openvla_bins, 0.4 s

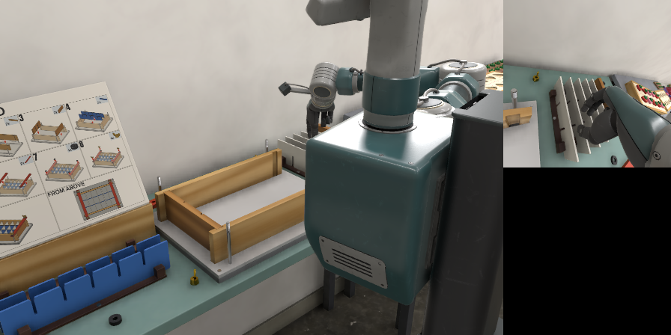R 177 -90 1469, 2 90 44, 4 -44 90, 25, tips 15 27 124, 24 67 125, 6 67 125, -10 40 66, -22 39 60. Base. Camera 660, -3 -90 -43

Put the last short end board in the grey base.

173 104 178 129 214 169 66 128 128 128 128 128 128 128 128 128 128 128 128 128 128 128 128 128 128
